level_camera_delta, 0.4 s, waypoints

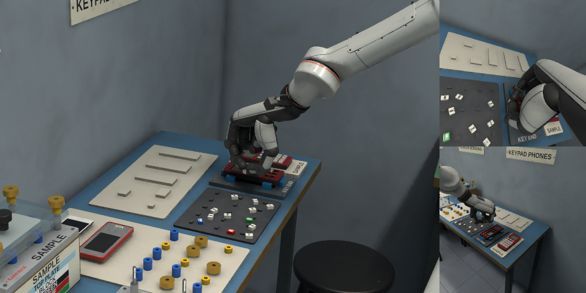R 88 651 1435, -8 100 -4, -66 -3 75, 0, tips 24 53 155, 26 78 158, 9 63 92, -15 60 82, -31 59 74. Base. Camera 705, 2 38 92, 100 -5 0

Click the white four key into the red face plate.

R512502513500485502500t501504498i501496497m500500500r500500500l501500500 B500500500
